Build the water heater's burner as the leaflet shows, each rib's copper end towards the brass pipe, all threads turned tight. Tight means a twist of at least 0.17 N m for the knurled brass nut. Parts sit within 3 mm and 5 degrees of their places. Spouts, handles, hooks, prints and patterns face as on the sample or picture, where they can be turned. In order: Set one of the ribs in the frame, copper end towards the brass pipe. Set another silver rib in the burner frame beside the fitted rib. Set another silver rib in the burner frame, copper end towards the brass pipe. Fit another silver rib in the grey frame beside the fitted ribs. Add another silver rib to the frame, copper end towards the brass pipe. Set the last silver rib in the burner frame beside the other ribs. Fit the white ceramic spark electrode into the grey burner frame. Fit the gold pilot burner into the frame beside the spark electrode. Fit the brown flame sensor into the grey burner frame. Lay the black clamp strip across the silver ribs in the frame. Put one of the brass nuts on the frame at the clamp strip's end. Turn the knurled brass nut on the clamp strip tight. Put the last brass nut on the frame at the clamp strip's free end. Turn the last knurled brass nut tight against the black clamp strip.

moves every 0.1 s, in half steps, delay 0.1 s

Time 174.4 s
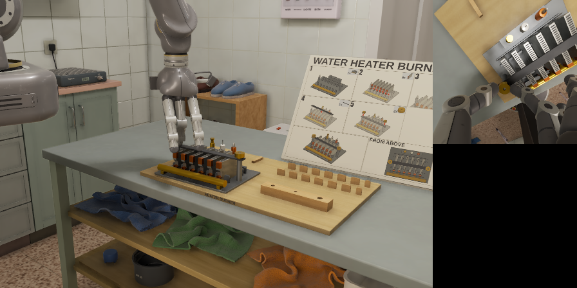C516 R473570516499600500507500400020t500476676i530613666m500520678r470614665e431416486

R498500501500600500500t500501500m500498499r500499500
R500500500500588500500t500499500m500501500r500500499e479506518
R500500500500538500500t500498500m500502500r500501499
R500500500500470500500t500497500m500503500
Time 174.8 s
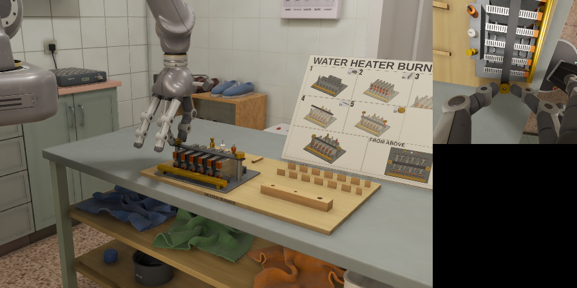C516 R473570516500600500441500420021t500476676i530613666m500521678r470613666e427417490

R502500499500420500500t500496500m500504500
R502500499500398500500i500503498m500505500r500503498
R502500499500390500500i500507495r500506496
R500500500500388500500i500509494r500508494
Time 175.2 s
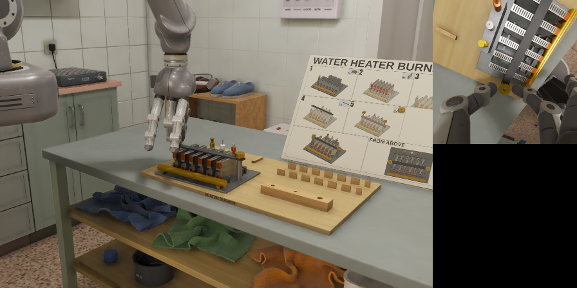C516 R473570516500600500499500400030t500472676i530615665m500525678r470616664e432416485

R501500502500388500500i500508494r500506495
R503500501500390500500r500504496
R504498502503390501500i500502498e536498467
R507500507503388501500
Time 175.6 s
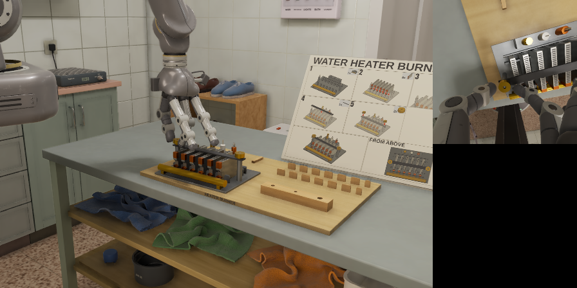C516 R473569516500600500576500435032t500472676i530624658m500527678r470623658e439415479

R503502501500388500500
R498500501500388500500i500501499r500501500
R498500501500390500500
R500500500500390500500e532506468
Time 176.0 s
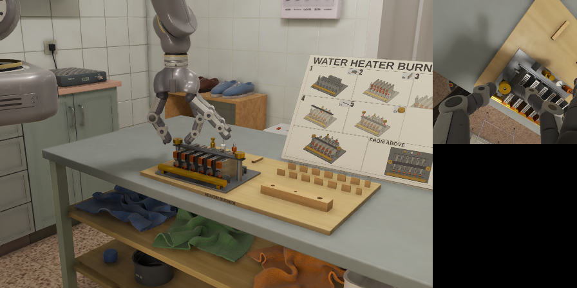C516 R473570517500600500596500527032t500472676i530624657m500527678r470625656e445416473

R499500498498390501500
R499500498498390501500
R498500501501390502500
R498500501501390502500
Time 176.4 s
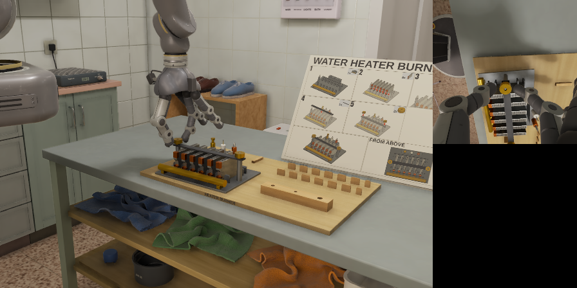C516 R473570517500600500541500591032t500472676i530624657m500527678r470625657e452418467

R500500500500390500500
R500500500500388500500
R499500498500390500500
R499500498500392500500
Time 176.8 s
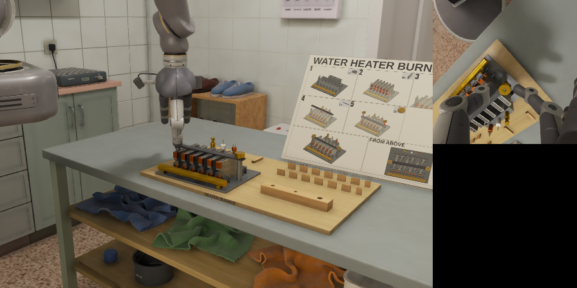C516 R473570517500600500466500594032t500472676i530624657m500527678r470625657e458420461

R499500498500402500500t500505500m500495500
R500500500500414500500
R500500500500438500500t500505500m500494500
R500500500500472500500t500505500m500494500
